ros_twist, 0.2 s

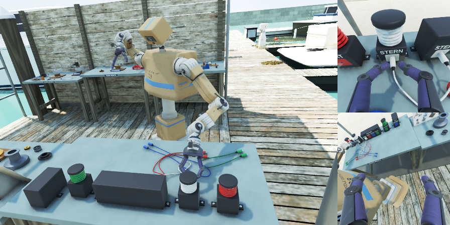R 221 -281 1283, 42 54 -73, 46 -82 -34, 126, tips 0 -74 146, 0 74 147. L 411 677 925, 65 50 -57, 60 -80 -1, 19, tips 0 18 146, 0 -17 146. Base. Camera 879 1206 1562, -53 -74 -41, -78 61 -8

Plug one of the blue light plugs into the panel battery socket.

right_twist: {linear: {x: -0.003, y: 0.000, z: 0.001}, angular: {x: 0.00, y: 0.00, z: 0.00}}
right_gripper: {position: 0.126}
right_thumb: {thumb_x: 0.000, thumb_y: 0.000, thumb_z: 0.000}
right_index: {index_x: 0.000, index_y: 0.000, index_z: 0.000}
left_twist: {linear: {x: -0.065, y: -0.160, z: 0.074}, angular: {x: 0.00, y: 0.00, z: -0.90}}
left_gripper: {position: 0.021}
left_thumb: {thumb_x: 0.000, thumb_y: 0.000, thumb_z: 0.000}
left_index: {index_x: 0.000, index_y: 0.000, index_z: 0.000}
cmd_vel: {linear: {x: 0.000, y: 0.000}, angular: {z: 0.00}}
